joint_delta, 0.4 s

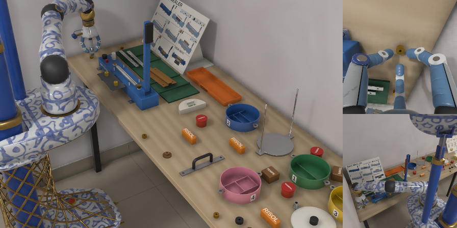R joints -74 71 -46 53 46 71 -33, 411 514 43, 1 -1 -100, 34 94 0, 29, tips 0 -22 146, 20 11 146, -19 11 146. Torso joints 531. Base. Camera -397 -1643 1245, 42 70 -58, 86 -51 0

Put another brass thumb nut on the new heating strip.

R497515511508503476500499t500500501i500500501m500500501 B500500500
